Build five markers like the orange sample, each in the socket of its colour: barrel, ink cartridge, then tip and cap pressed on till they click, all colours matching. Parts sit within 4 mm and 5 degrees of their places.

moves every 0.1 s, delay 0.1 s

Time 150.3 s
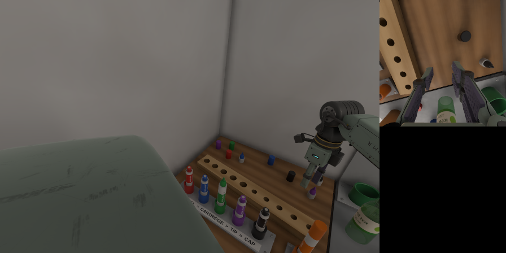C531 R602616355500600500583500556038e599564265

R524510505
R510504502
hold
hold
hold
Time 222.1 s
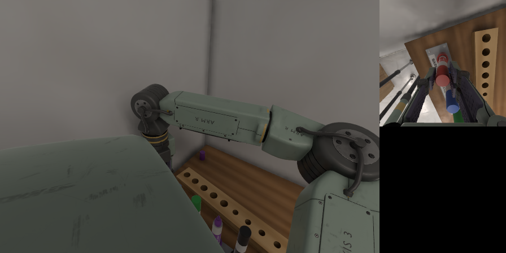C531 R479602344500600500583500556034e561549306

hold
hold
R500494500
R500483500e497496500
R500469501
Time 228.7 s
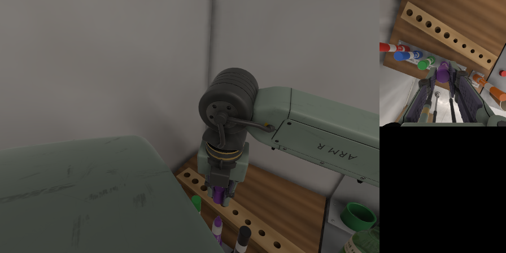C531 R517584316505598518596500472023e592546266

R500518499
hold
hold
hold
R500509500
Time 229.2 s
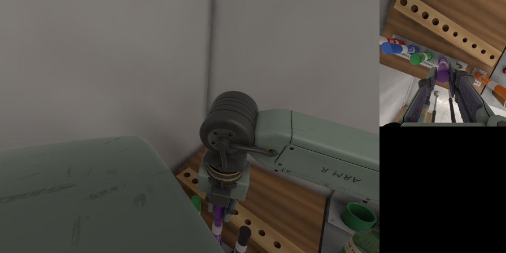C531 R517590313505598517596500472023e594549265

R501518500500500501500
R501522500
R501520500
R500517500
R500515500
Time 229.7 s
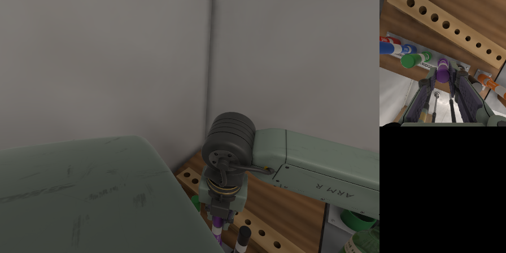C531 R517599313504599517596501472023e595552265

R500512499
R500514499
hold
hold
R501508500
R501503500
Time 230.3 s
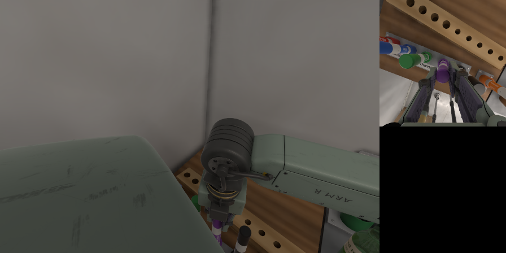C531 R517600313504598518596501472023e596553265

R501502500
hold
hold
hold
R500502500500500500522
Re500503502
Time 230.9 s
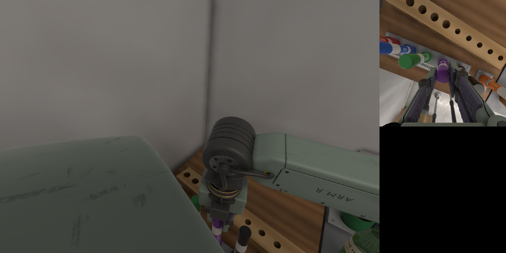C531 R517600313504598518596501472025e596553264

hold
hold
hold
hold
R500494500
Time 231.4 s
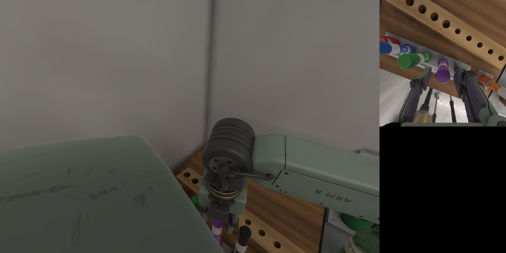C531 R517600313504598517596501472045e596553264

R500484500
R501472501
R502462502
R506459508e494487501
R512465516e495492503
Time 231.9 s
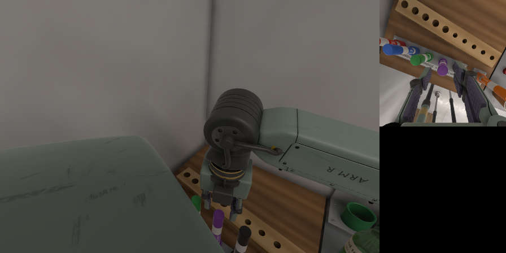C531 R518587314504598518596501472045e594549263

R517475522e497496502
R519484524e498500503
R515491519
R507497510500500499500
hold
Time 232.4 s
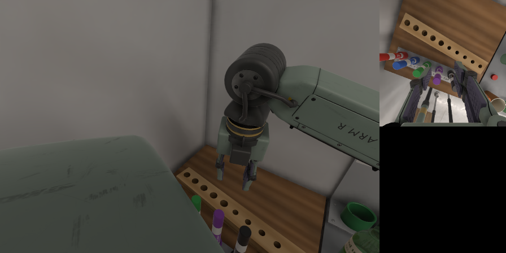C531 R526576324504598517596501472045e593547265

hold
hold
hold
hold
hold
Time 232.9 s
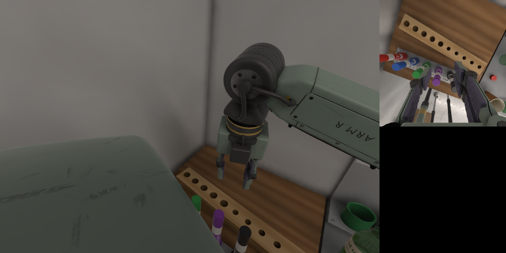C531 R526576324505598517596500472045e593547265

hold
hold
hold
hold
hold
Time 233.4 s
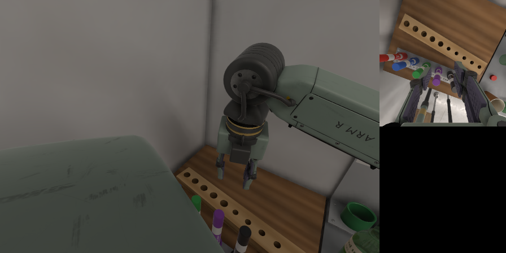C531 R526576324505598517596500472045e593547265

done
